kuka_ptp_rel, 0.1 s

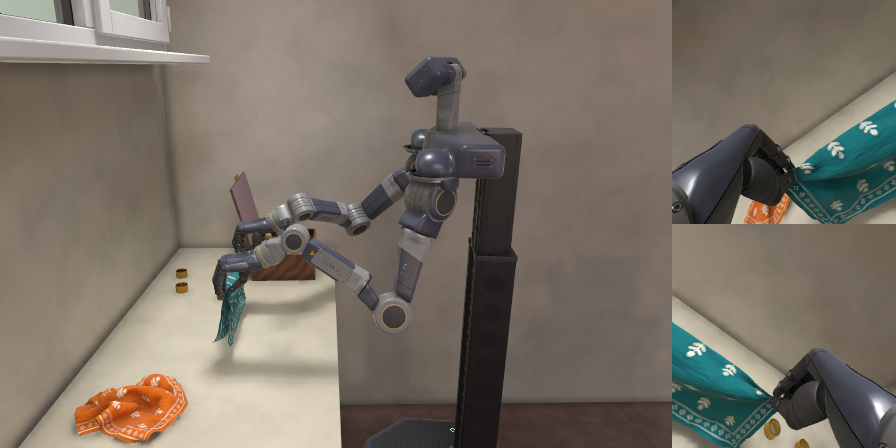R joints 7 50 -59 82 -2 -66 51, 635 27 995, 40 5 -91, 90 12 41, 0, tips 16 35 123, 21 47 124, 4 42 123, -12 47 122, -27 49 110. L joints 39 27 -34 102 8 -63 9, 598 294 995, 40 5 -91, -91 -13 -40, 0, tips 16 -35 123, 21 -47 125, 3 -45 124, -13 -47 122, -28 -49 109. Torso joints 613. Base. Camera 181 1463 1542, 10 -95 -29, -99 -11 0

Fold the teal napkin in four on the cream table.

R: PTP_REL {A1 0.64, A2 -1.43, A3 -0.52, A4 1.64, A5 -0.80, A6 -0.74, A7 0.00}
L: PTP_REL {A1 0.77, A2 -2.03, A3 -0.08, A4 1.41, A5 -0.12, A6 0.10, A7 -0.91}
